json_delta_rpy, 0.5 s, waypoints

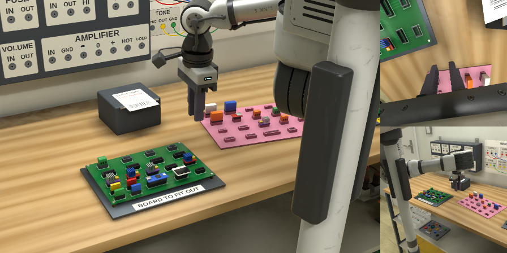R 655 -165 75, 0 0 -100, 94 -33 0, 22. Base. Camera -144 604 628, 64 -61 -47, -68 -73 2

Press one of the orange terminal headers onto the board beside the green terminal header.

{"arm": {"position": {"x": -21.3, "y": -189.2, "z": -15.3}, "rotation": {"roll": 0.2, "pitch": 0.1, "yaw": -4.9}}, "base": {"forward": -0.1, "left": 0.0, "turn_left": 0.0}}
